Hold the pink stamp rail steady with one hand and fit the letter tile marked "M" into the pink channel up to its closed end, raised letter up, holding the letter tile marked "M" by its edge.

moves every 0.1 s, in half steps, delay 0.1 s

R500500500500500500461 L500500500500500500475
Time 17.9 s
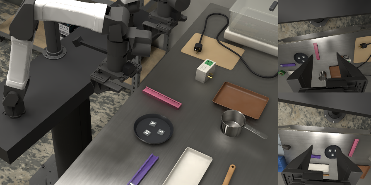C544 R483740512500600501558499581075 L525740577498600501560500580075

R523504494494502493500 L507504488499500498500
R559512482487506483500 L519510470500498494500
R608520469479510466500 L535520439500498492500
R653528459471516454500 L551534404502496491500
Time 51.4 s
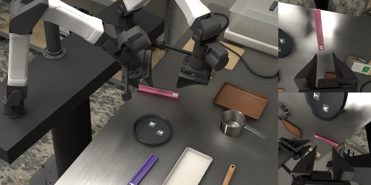C544 R515761536549578539413539531050 L549765550492599511531492595050

hold
hold
L505488509
hold
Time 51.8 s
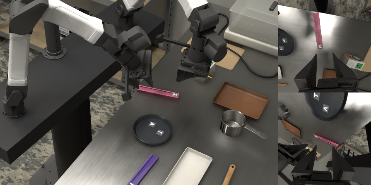C544 R515761536549578539413539531050 L548765553491599513531490595050

hold
L510480499
hold
hold
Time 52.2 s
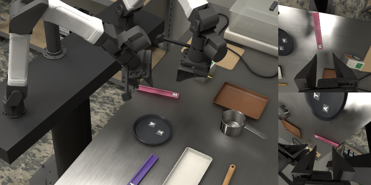C544 R515761536549578539413539531050 L548765553491599513531490595050

hold
hold
hold
hold
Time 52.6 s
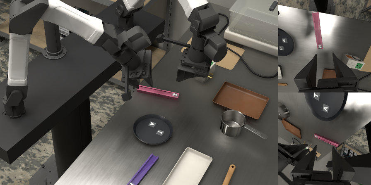C544 R515761536549578539413539531050 L548765553491599513531490595050

done
